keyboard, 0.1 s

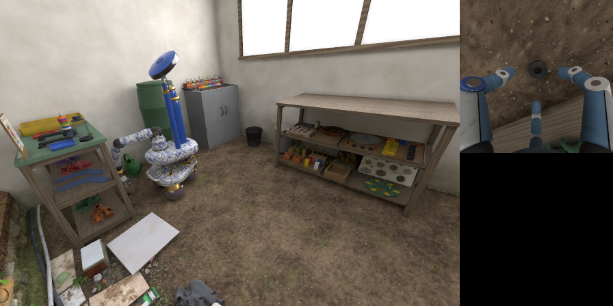R -1210 1138 1542, 1 100 0, -28 1 -96, 78, tips 0 -47 146, 40 24 146, -41 23 147. Base. Camera 1242, -3 46 89, 100 7 0

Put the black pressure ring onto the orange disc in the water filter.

> a1 f1
